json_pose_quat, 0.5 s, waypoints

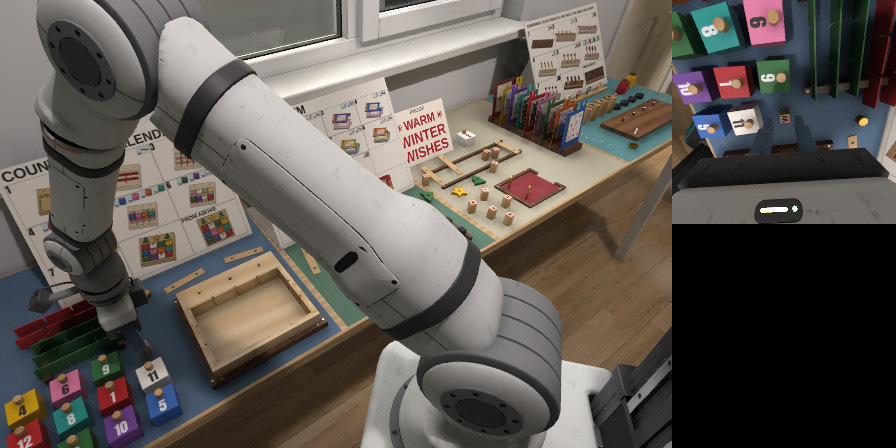R 601 -79 801, 0 0 -100, 72 -69 1, 30. Base. Camera 133 238 1416, 21 -73 -65, -97 -26 -3
{"arm": {"position": [0.601, -0.079, 0.801], "rotation": [0.003, 0.920, 0.392, 0.002], "gripper": 0.030}, "base": [0.000, 0.000, 0.000]}

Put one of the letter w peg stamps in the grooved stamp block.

{"arm": {"position": [0.602, -0.080, 0.771], "rotation": [0.002, 0.918, 0.396, 0.002]}}
